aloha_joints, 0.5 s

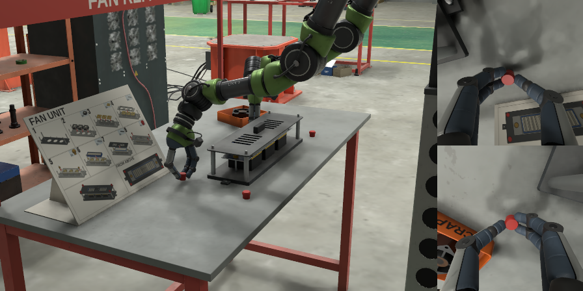R joints -4 20 54 -42 -67 -91, 587 -258 30, 0 0 -100, -34 94 0, 13, tips 0 -15 143, 12 15 146, -12 15 146. L joints 0 17 57 -42 -65 -95, 576 291 29, 0 0 -100, 33 94 0, 13, tips 0 14 144, 12 -15 146, -12 -16 146. Torso joints 836. Base. Camera -261 1616 647, 45 -83 -32, -88 -47 -1
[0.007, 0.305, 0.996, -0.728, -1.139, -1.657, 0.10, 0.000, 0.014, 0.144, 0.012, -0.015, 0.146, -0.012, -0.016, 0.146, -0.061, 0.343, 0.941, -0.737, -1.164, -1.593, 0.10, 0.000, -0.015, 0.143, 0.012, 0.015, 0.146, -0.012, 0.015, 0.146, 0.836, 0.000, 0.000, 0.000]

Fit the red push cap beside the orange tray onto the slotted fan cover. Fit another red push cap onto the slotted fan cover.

[-0.010, 0.217, 1.399, -0.666, -1.392, -1.855, 0.00, 0.000, -0.007, 0.134, 0.012, 0.005, 0.137, -0.012, 0.005, 0.137, -0.069, 0.250, 1.353, -0.677, -1.413, -1.803, 0.00, 0.000, 0.005, 0.134, 0.012, -0.004, 0.138, -0.012, -0.004, 0.138, 0.836, 0.000, 0.000, 0.000]
